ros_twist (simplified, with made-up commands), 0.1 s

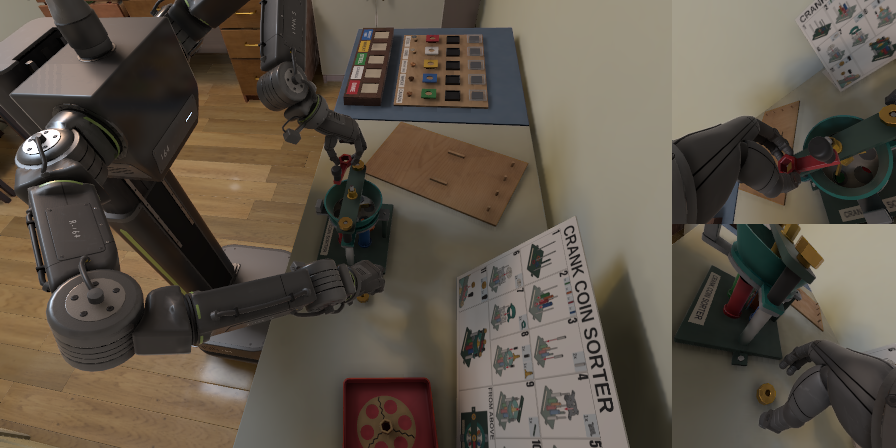R 549 -213 865, 0 0 -100, 58 82 0, 58, tips 13 4 105, 20 74 105, 5 74 105, -8 33 55, -18 33 49. L 492 1 1023, -1 1 -100, -97 -26 1, 20, tips 13 -21 104, 20 -54 105, 5 -54 105, -8 -36 48, -19 -34 43. Base. Camera 629 -543 1556, -19 57 -80, 98 19 -10

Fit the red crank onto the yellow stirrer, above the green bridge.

right_twist: {linear: {x: 0.000, y: 0.000, z: 0.000}, angular: {x: 0.00, y: 0.00, z: 0.00}}
right_gripper: {position: 0.058}
right_thumb: {thumb_x: 0.000, thumb_y: 0.000, thumb_z: 0.000}
right_index: {index_x: 0.000, index_y: 0.000, index_z: 0.000}
right_middle: {middle_x: 0.000, middle_y: 0.000, middle_z: 0.000}
right_ring: {ring_x: 0.000, ring_y: 0.000, ring_z: 0.000}
right_little: {little_x: 0.000, little_y: 0.000, little_z: 0.000}
left_twist: {linear: {x: 0.029, y: -0.075, z: -0.011}, angular: {x: 0.00, y: 0.02, z: 0.10}}
left_gripper: {position: 0.005}
left_thumb: {thumb_x: 0.000, thumb_y: 0.000, thumb_z: 0.000}
left_index: {index_x: 0.000, index_y: 0.000, index_z: 0.000}
left_middle: {middle_x: 0.000, middle_y: 0.000, middle_z: 0.000}
left_ring: {ring_x: 0.000, ring_y: 0.000, ring_z: 0.000}
left_little: {little_x: 0.000, little_y: 0.000, little_z: 0.000}
cmd_vel: {linear: {x: 0.000, y: 0.000}, angular: {z: 0.00}}
